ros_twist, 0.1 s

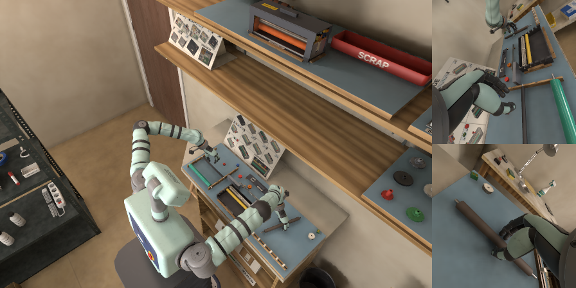R 568 -250 33, 0 0 -100, -32 -95 0, 29, tips 12 19 105, 18 60 105, 3 60 105. L 495 255 151, 0 0 -100, -57 82 0, 21, tips 12 -22 104, 18 -56 105, 3 -56 106. Base. Camera -93 -564 1418, 40 53 -74, 78 -63 -3

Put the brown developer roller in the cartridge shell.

right_twist: {linear: {x: 0.000, y: 0.000, z: 0.000}, angular: {x: 0.00, y: 0.00, z: 0.00}}
right_gripper: {position: 0.021}
right_thumb: {thumb_x: 0.000, thumb_y: 0.030, thumb_z: 0.000}
right_index: {index_x: 0.000, index_y: -0.020, index_z: 0.000}
right_middle: {middle_x: 0.000, middle_y: -0.020, middle_z: 0.000}
left_twist: {linear: {x: 0.000, y: 0.000, z: 0.000}, angular: {x: 0.00, y: 0.00, z: 0.00}}
left_gripper: {position: 0.022}
left_thumb: {thumb_x: 0.000, thumb_y: 0.000, thumb_z: 0.000}
left_index: {index_x: 0.000, index_y: 0.000, index_z: 0.000}
left_middle: {middle_x: 0.000, middle_y: 0.000, middle_z: 0.000}
cmd_vel: {linear: {x: 0.000, y: 0.000}, angular: {z: 0.00}}
